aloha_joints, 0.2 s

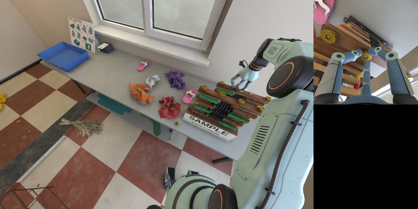R joints 21 44 60 3 70 85, 585 -224 249, -1 0 -100, -29 -96 0, 21, tips 0 -18 146, 18 5 146, -15 13 146. Torso joints 277. Base. Camera 42 220 774, 54 8 -84, 14 -99 0
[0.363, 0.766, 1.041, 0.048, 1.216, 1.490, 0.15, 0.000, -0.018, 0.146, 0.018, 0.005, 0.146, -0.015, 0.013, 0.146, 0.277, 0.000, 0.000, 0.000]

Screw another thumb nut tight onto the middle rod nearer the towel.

[0.365, 0.764, 1.041, 0.044, 1.216, 2.004, 0.04, 0.000, -0.002, 0.138, -0.006, 0.003, 0.135, 0.002, -0.006, 0.134, 0.277, 0.000, 0.000, 0.000]
